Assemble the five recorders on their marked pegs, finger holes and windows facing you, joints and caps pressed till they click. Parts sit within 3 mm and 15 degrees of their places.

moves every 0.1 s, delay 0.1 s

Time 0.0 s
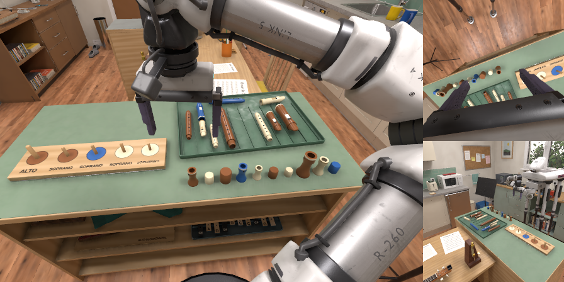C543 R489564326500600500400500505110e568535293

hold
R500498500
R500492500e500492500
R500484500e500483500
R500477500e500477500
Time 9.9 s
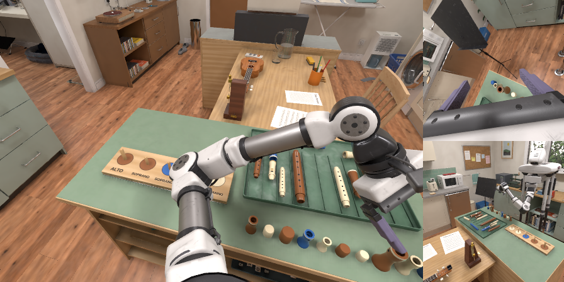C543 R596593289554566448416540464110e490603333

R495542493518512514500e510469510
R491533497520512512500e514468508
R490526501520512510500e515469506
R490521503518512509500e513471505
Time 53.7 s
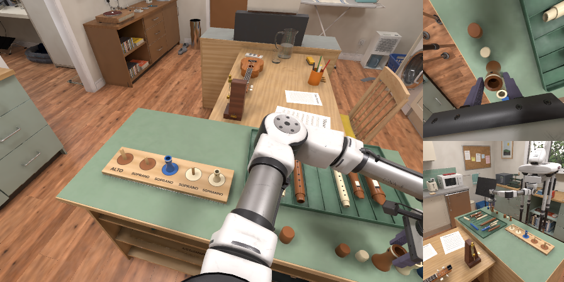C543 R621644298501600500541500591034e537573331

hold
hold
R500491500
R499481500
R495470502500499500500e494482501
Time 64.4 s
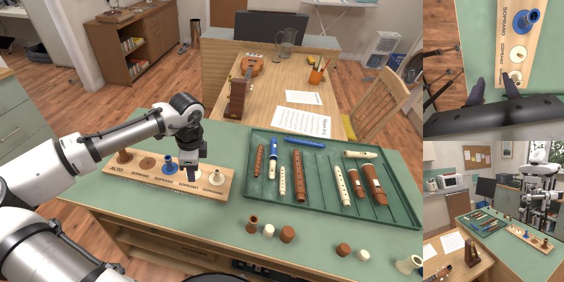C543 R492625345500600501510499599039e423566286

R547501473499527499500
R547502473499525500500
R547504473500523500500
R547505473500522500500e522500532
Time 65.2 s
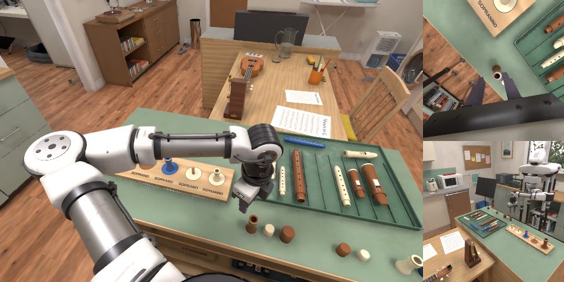C543 R531632323500600500568500573039e441568311

R510519495500504499500e507511508
R504512498
R500507500
hold
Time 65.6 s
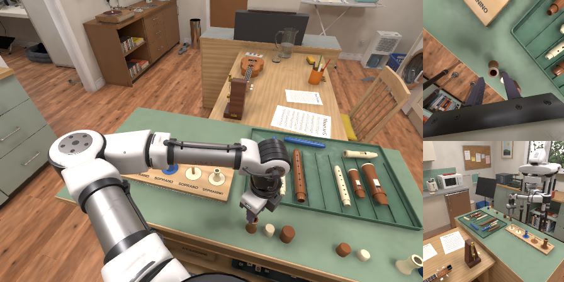C543 R533637322501600500570499571039e443572314

hold
hold
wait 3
R500500500500505500500
R500500500500510500500
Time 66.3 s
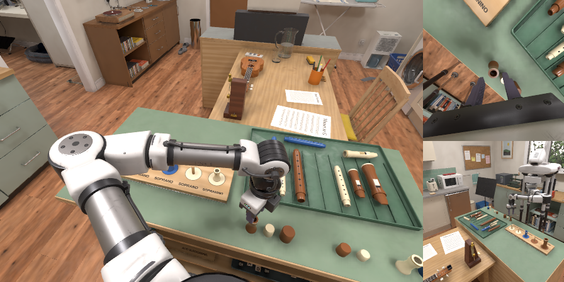C543 R533637322501600500572499570039e443572314

R500500500500516500500
R500500500500521500500
R500500500500526500500
R500500500500528500500e500498500
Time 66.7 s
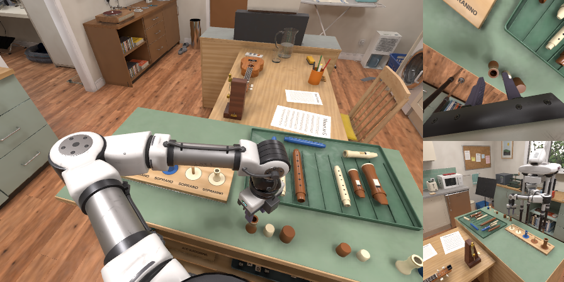C543 R533637322501600500587499550039e443573314

R500500500500529501500
R500500500500529501500
R500501500500530500500
R500500500500530499500
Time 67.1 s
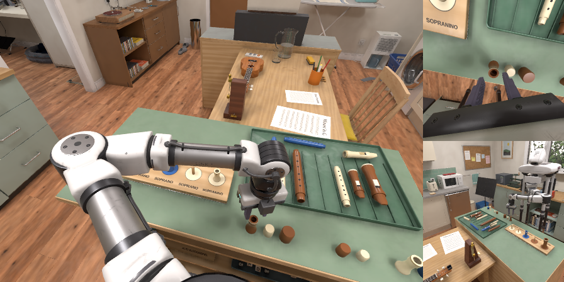C543 R533638322500600500600500509039e443573314

R500500500500529500500
R500500500500529500500e501496500
R500500500500529500500
R500500500500529500500
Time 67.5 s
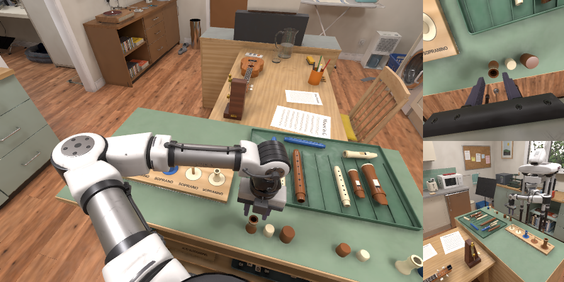C543 R533637322501600500594499466039e443572314

R500500500500529500500
R500500500500529500500
R500500500500525500500
R500500500500519500500
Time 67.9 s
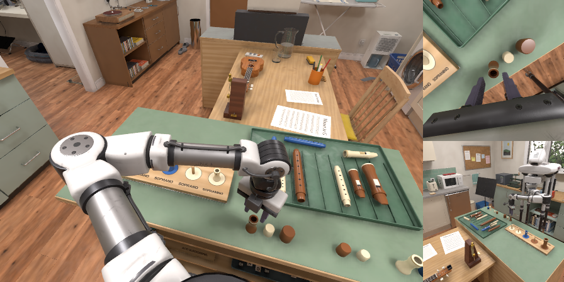C543 R533637322501600500572499431039e443573314

R500500500500513500500
R500500500500508500500
R500500500500504500500
hold
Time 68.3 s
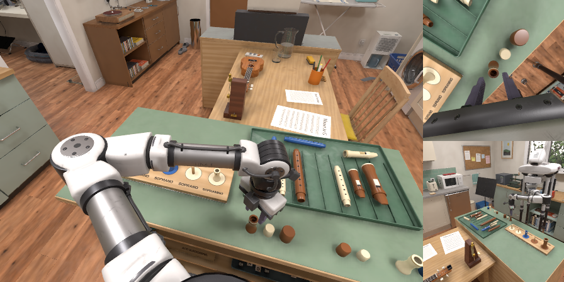C543 R533637322501600500559499419039e443573314

hold
hold
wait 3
R500500500500495500500e500496500
R500500500500490500500
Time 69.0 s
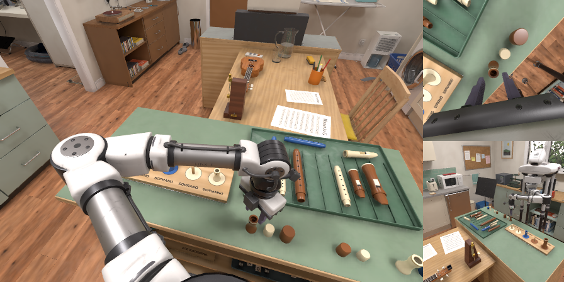C543 R533637322501600500559499419039e443573314

R500500500500484500500
R500500500500479500500
R500500500500474500500
R500500500500472500500e500498500
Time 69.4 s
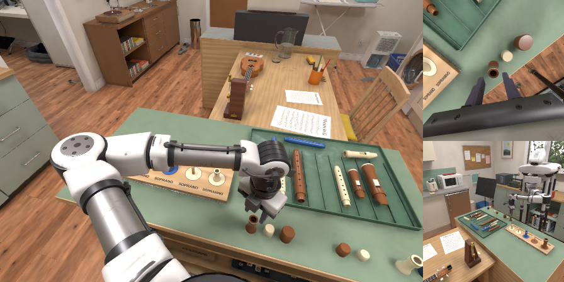C543 R533638322501600500578499437039e443573314

R500500500500471500500
R500500500500470500500
R500500500500470500500
R500500500500471500500e500498500
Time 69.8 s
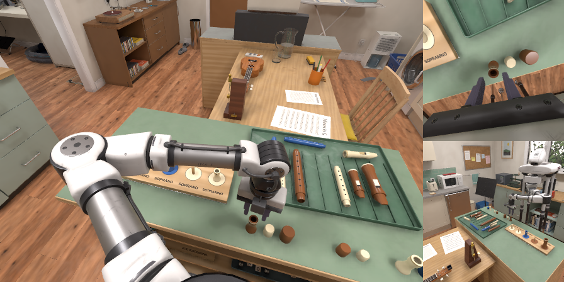C543 R533638322501600500597499476039e443573314

R500500500500471500500
R500500500500471500500
R500500500500471500500
R500500500500471500500e501496500
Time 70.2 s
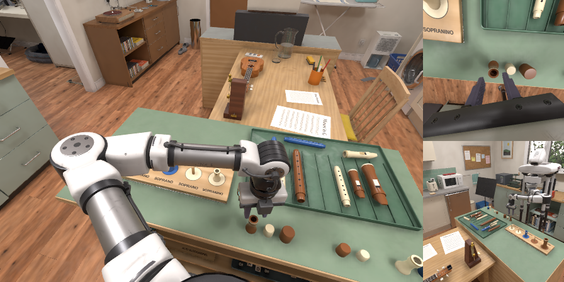C543 R533638322501600500597499524039e443573314

R500500500500470500500
R500500500500470500500
R500500500500471500500
R500500500500471500500
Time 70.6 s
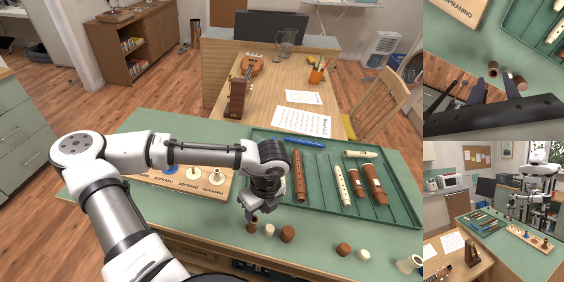C543 R533637322501600500581499559039e443572314

R500500500500471500500
R500500500500471500500e500497500
R500500500500470500500
R500500500500470500500
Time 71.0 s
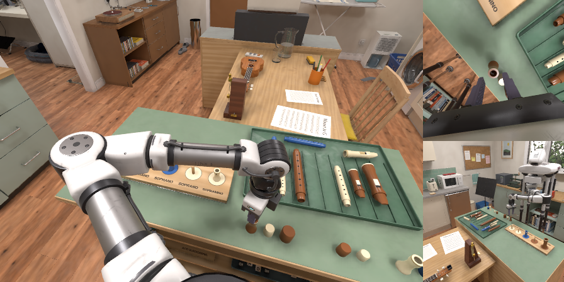C543 R533637322501600500549499587039e443572314

R500500500500471500500
R500500500500472500500
R500500500500476500500e500497500
R500500500500480500500
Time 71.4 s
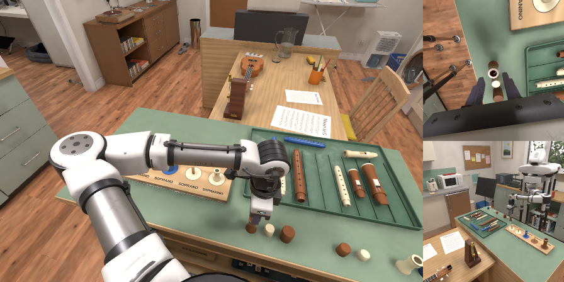C543 R533637322501600500508500600039e443572314

R500500500500487500500
R500500500500492500500
hold
R500500500500499500500
